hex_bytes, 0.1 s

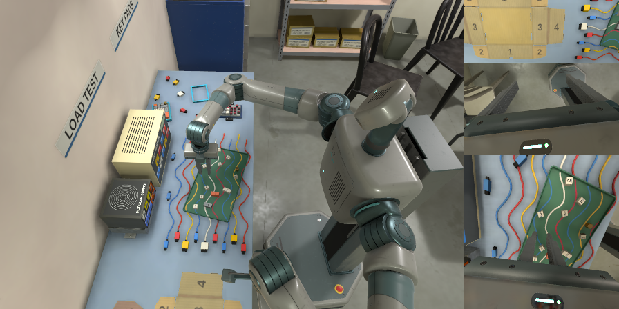R -131 1059 676, 1 100 0, 100 -1 -3, 26. L 68 846 147, 0 100 0, -10 0 100, 128. Base. Camera 1119, -1 81 58, 100 1 0

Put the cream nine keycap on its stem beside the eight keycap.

6E47C67FE8048077F3CBF7FF7FC801800800800000800800800
